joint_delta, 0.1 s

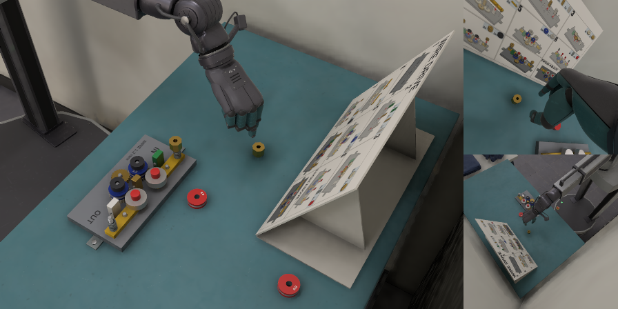R joints -14 86 156 -17 -52 28, 776 146 103, -1 -1 -100, 99 -15 -1, 18, tips 15 22 122, 15 73 123, 6 36 86, -9 31 78, -19 32 71. Torso joints 703. Base. Camera 1230 -417 890, -41 48 -77, 75 66 1

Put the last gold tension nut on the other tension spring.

R508488515594541341499t500500500i500500500m500500500r500499499l500500501 B500500500
